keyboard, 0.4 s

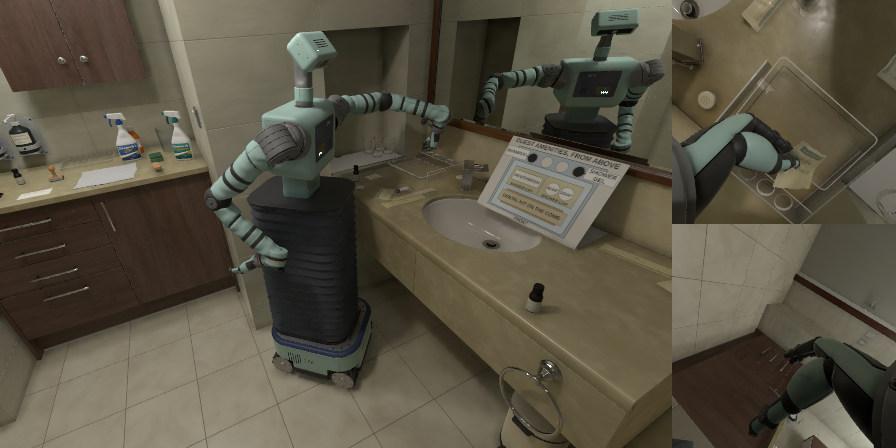R -419 794 1096, -48 34 81, -81 18 -55, 81, tips 13 -10 103, 18 89 104, 3 90 105. L 420 553 1701, -39 53 75, -24 -85 47, 0, tips 14 -32 106, 18 -43 106, 2 -40 106. Base. Camera 1028, -3 50 87, 100 6 0

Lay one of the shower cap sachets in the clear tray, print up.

L> d1 f5 w6 q2
